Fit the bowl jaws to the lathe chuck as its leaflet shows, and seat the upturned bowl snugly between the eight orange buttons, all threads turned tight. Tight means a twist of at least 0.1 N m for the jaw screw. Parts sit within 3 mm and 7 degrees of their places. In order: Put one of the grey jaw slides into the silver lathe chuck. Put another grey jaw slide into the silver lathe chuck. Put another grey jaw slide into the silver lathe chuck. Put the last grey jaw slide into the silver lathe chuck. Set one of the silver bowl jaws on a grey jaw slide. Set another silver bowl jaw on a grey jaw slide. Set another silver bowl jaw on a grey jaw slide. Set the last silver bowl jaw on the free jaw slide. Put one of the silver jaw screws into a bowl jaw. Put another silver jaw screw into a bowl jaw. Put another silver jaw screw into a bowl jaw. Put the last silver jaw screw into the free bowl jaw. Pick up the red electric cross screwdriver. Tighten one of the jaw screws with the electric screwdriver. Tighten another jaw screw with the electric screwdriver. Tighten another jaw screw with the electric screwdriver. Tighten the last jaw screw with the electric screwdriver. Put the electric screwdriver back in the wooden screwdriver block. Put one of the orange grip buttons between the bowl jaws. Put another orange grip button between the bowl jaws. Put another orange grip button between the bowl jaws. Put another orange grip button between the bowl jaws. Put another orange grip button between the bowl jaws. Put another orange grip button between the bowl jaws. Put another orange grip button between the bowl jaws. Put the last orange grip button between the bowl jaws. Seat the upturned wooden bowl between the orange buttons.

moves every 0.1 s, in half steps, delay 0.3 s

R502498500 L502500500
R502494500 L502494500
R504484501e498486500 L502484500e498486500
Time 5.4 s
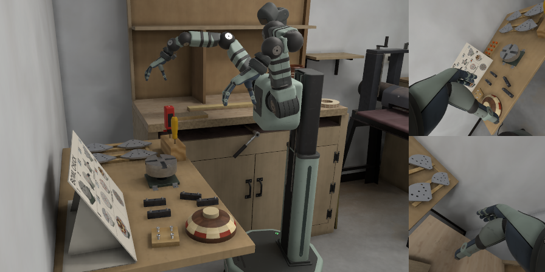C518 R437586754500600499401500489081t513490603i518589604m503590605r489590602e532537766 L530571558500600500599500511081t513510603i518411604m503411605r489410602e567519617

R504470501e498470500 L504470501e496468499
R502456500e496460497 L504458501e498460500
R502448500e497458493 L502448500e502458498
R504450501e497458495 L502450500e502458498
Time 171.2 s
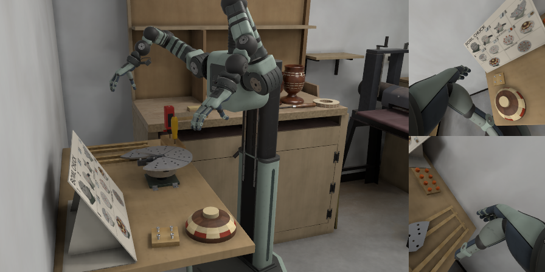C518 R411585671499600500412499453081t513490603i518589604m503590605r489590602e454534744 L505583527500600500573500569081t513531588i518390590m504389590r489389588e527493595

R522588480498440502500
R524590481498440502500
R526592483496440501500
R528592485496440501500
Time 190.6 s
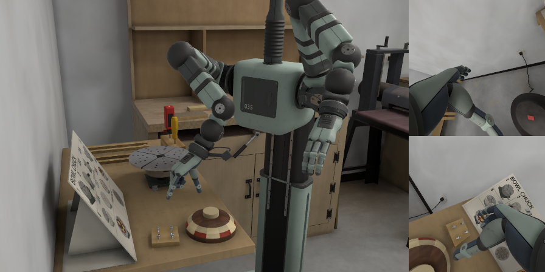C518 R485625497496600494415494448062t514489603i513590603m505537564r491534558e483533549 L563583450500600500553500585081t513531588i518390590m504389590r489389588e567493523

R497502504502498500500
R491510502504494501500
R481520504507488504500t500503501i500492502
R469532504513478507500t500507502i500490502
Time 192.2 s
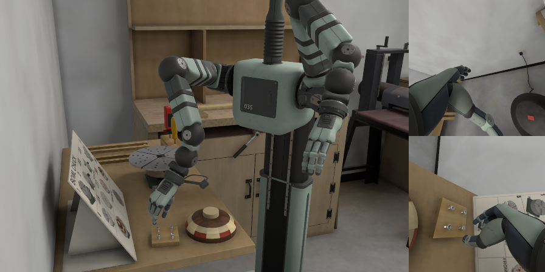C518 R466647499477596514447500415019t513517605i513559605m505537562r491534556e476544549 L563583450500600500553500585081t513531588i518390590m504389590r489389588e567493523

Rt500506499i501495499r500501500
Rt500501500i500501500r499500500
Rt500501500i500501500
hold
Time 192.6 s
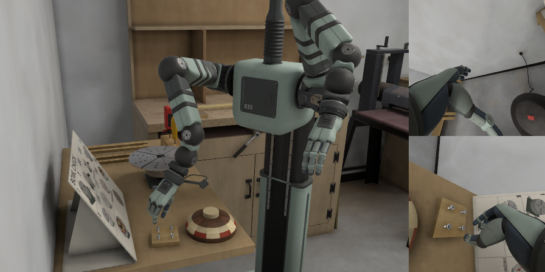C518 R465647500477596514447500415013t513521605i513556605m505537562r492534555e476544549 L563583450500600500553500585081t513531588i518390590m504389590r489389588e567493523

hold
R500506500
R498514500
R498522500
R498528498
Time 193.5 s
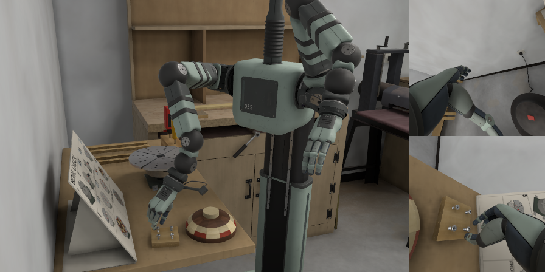C518 R465653499477596515447500415012t513522605i513557605m505537562r491534555e476548548 L563583450500600500553500585081t513531588i518390590m504389590r489389588e567493523

Rt500502500i500499500
Rt500505500i500496500
Rt500505500
Rt500505500i500496500
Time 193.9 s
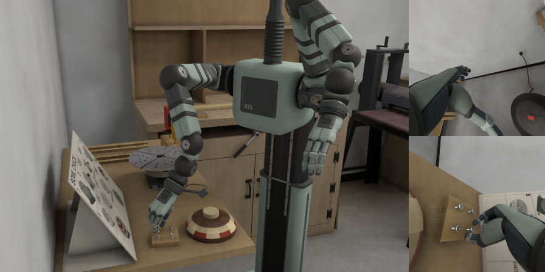C518 R465654499477596515447500415012t513522605i513557605m505537562r491534555e476550548 L563583450500600500553500585081t513531588i518390590m504389590r489389588e567493523

Rt500505500i500496500
Rt500505500i500496500
R499498504t500505500i501495500
Rt500505500i501495500
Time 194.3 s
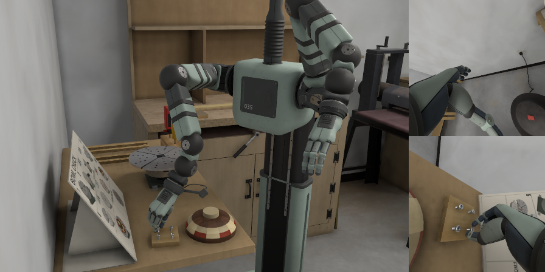C518 R465654499477596515447500415004t513528605i513552605m505537562r491534555e476550548 L563583450500600500553500585081t513531588i518390590m504389590r489389588e567493523

Rt500503499i500497499
Rt500504498i500496498m500500498r500500498
Rt501507498i501493498m500500497
Ri501495499r501500497
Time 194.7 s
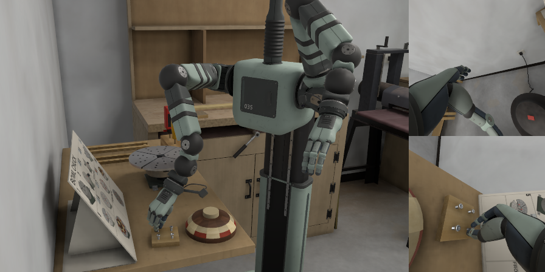C518 R465654499477596515447500415000t513530605i514549606m505537562r491534555e476550548 L563583450500600500553500585081t513531588i518390590m504389590r489389588e567493523

Rt500504499m500500497
Rr500501498
Rm500500498
Rt499499501i499501501m500500504r500500504
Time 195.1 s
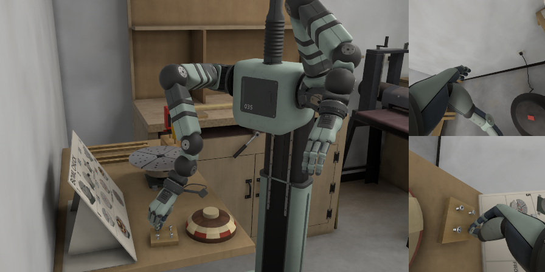C518 R465654499477596515447500415000t513535604i514545605m505537560r492534553e476550548 L563583450500600500553500585081t513531588i518390590m504389590r489389588e567493523

Rt499495501i499504501m500500502r500499504
Rt500492500i499507500m500500502
Rt500489500i499509500m500500502r500500501
Rt500490500i499509500
hold
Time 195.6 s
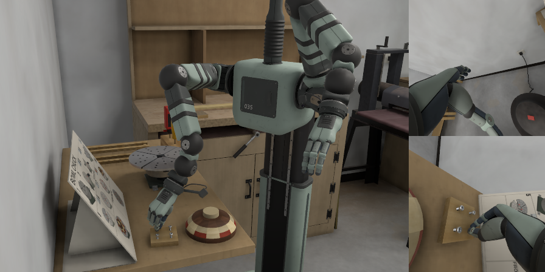C518 R465654499477596515447500415000t513534604i513546606m505537560r492534555e476550548 L563583450500600500553500585081t513531588i518390590m504389590r489389588e567493523

Rt500497500
hold
hold
hold
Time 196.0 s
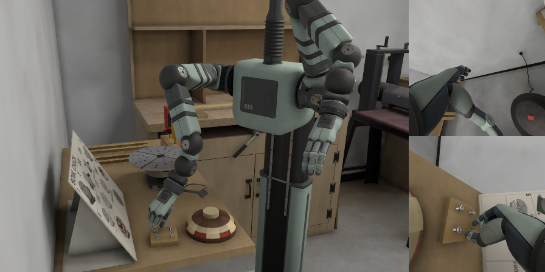C518 R465654499477596515447500415011t513523604i513556605m505537562r492534556e476550548 L563583450500600500553500585081t513531588i518390590m504389590r489389588e567493523

R500492502
R500484502
R502476502
R502470502
R500474502
R500482502
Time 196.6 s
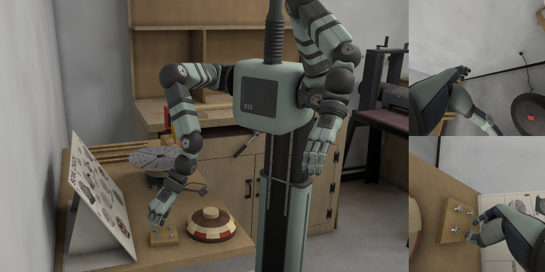C518 R465653499477596515447500415012t513522604i512557605m505537562r492534556e476549548 L563583450500600500553500585081t513531588i518390590m504389590r489389588e567493523

R500490502
hold
hold
hold
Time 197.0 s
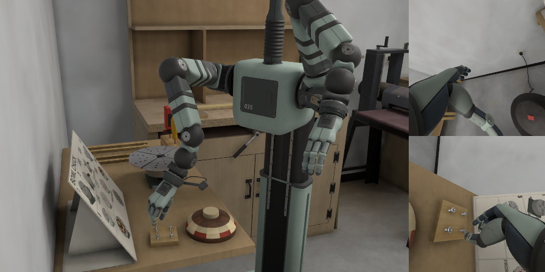C518 R465647499477596514447500415012t513522604i512557605m505537562r492534556e476544549 L563583450500600500553500585081t513531588i518390590m504389590r489389588e567493523

R501498504
hold
hold
hold
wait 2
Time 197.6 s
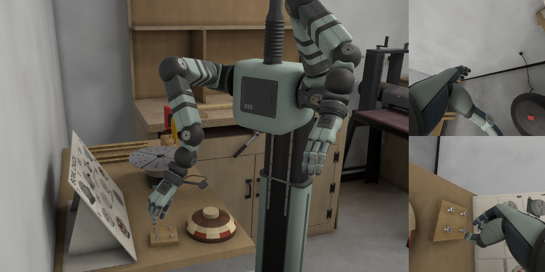C518 R465647499477596515447500415012t513522604i512557605m505537562r492534556e476544549 L563583450500600500553500585081t513531588i518390590m504389590r489389588e567493523

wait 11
R497502504495500493500
R493508505491500482500
R488518508487500473500e442514543
R485526511484500466500
R488524510489500475500
R495518505
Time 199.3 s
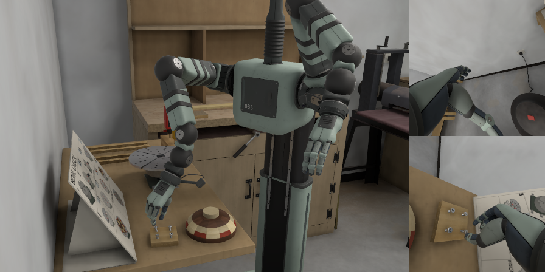C518 R464650499489599509447502415012t513522604i512557605m505537562r492534556e469545554 L563583450500600500553500585081t513531588i518390590m504389590r489389588e567493523

R502512502
R504502499t500502500i500497500
Rt500505500i501494500
R500498502498500500500
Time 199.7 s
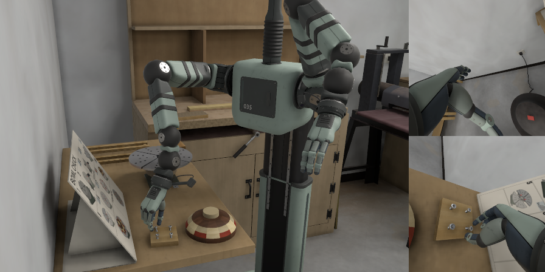C518 R462654500499600504448503415012t513522604i512557605m505537562r492534556e463549559 L563583451500600500553500585081t513531588i518390590m504389590r489389588e567493523

Rt500504500i501494500
Rt500504500i500494500
Rt500504500i500494500
Rt500504500i501494500
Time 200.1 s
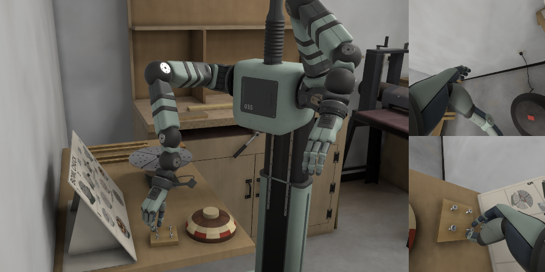C518 R463654500500600503448503415005t513526604i513551606m505537562r492534556e463549559 L563583451500600500553500585081t513531588i518390590m504389590r489389588e567493523

Rt500503499i501495498
Rt500504498i501495497m500500498r500500498
Rm500500497
Ri500497499r500500497
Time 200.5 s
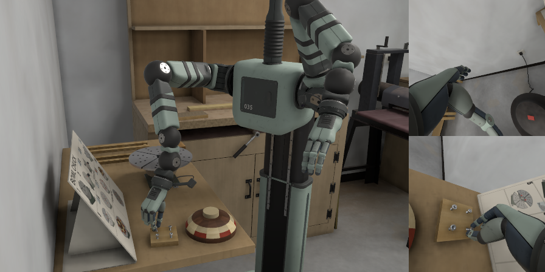C518 R463654500499600503448503415002t513528605i514547607m505537562r492534556e463549559 L563583450500600500553500585081t513531588i518390590m504389590r489389588e567493523

Rm500500497
hold
R502496502i501495498m500500498r500501498
R499488504
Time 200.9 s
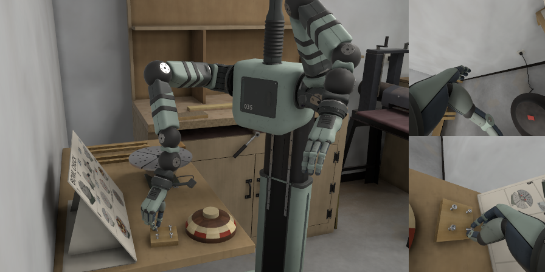C518 R463654500500600503448503415002t513528604i513548605m505537560r492534553e463549559 L563583451500600500553500585081t513531588i518390590m504389590r489389588e567493523

R495478505
R495474505
R497476505
R497484504
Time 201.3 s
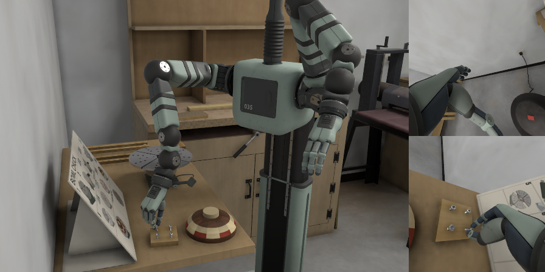C518 R462653500499600503448503415001t513528604i514547605m505537558r492535551e463548559 L563583450500600500553500585081t513531588i518390590m504389590r489389588e567493523

hold
hold
hold
hold
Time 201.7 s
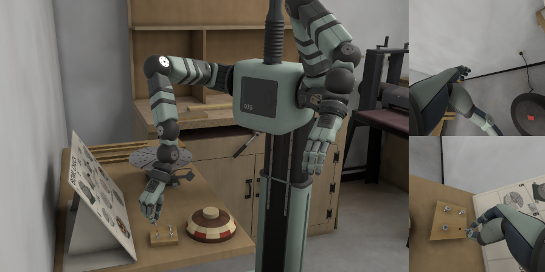C518 R461649501500600503448503415001t512528604i514547605m505537558r492535551e462544561 L563583451500600500553500585081t513531588i518390590m504389590r489389588e567493523

hold
Rt501504499i500497499
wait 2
R502496500
R502492502
R496488509500496500500
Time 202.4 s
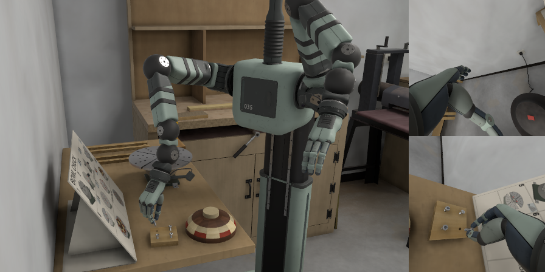C518 R461649501500600503448503415001t513528604i513547605m505537558r492535551e462544561 L563583451500600500553500585081t513531588i518390590m504389590r489389588e567493523

R492482521502492502500
R484474538502484502500
R479470555501476504500
R472468576501468506500
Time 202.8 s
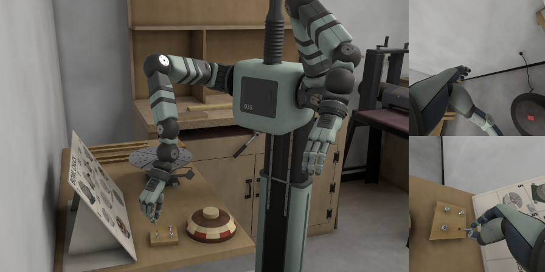C518 R461647502499600504449503414001t513528604i513547605m505537558r492535551e461541563 L563583450500600500553500585081t513531588i518390590m504389590r489389588e567493523

R469466590503462507500
R470466598503462507500e464468607
R475466601501462506500
R479468604501460506500
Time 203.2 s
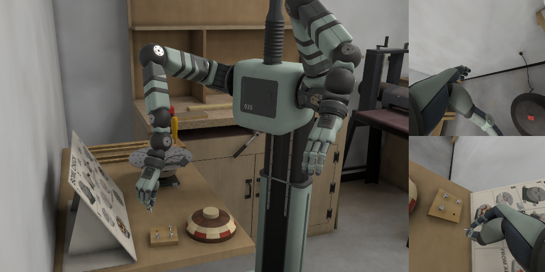C518 R455640515494600504468502405001t513528604i513547605m505537558r492535551e454532579 L563583450500600500553500585081t513531588i518390590m504389590r489389588e567493523

R483468605501460506500
R488468606500462508500
R492470607500462508500
R495472605499464506500
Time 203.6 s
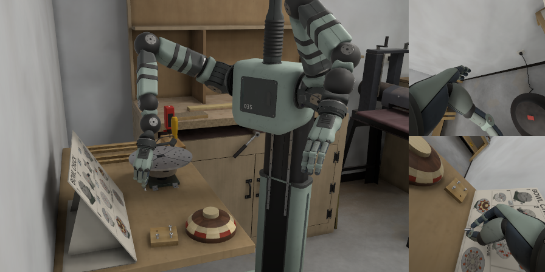C518 R450633538488599502497502400001t513528604i513547605m505537558r492535551e450527606 L563583451500600500553500585081t513531588i518390590m504389590r489389588e567493523

R498474608499464506500
R504480609499464506500e544458552
R506486608499464506500e540444502
R508490610499464506500e531448480
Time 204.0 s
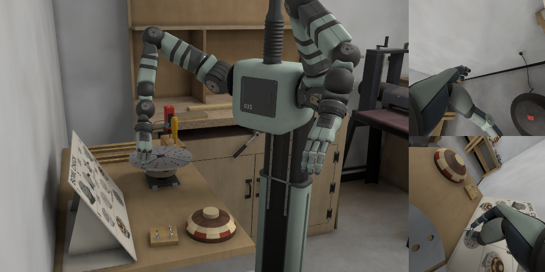C518 R448627561483599496526500403001t513528604i513547605m505537558r492535551e456523632 L563583451500600500553500585081t513531588i518390590m504389590r489389588e567493523

R510496610499464506500e519464469
R514500609499466506500e504480462
R515502605497468505500e490496459
R514504591497470504500e479510463
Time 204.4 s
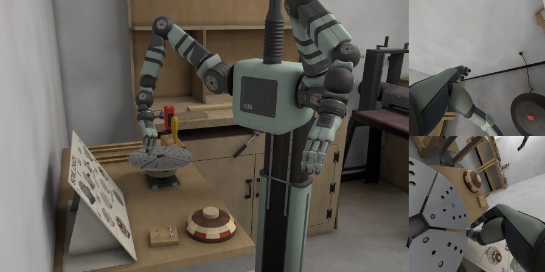C518 R449624581481598489548500412001t513528604i513547605m505537558r492535551e462514632 L563582451500600500553500585081t513531588i518390590m504389590r489389588e567493523

R513506574498476502500e475520470
R510508551498484502500e477522481
R508508528498490502500e483518492
R505506513
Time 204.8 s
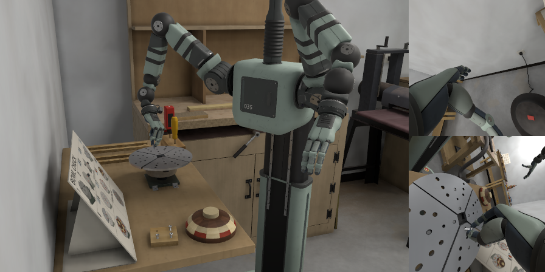C518 R452625604481597482569501427001t513528604i513547605m505537558r492535551e461513624 L563582451500600500553500585081t513531588i518390590m504389590r489389588e567493523

R503506505
hold
hold
hold
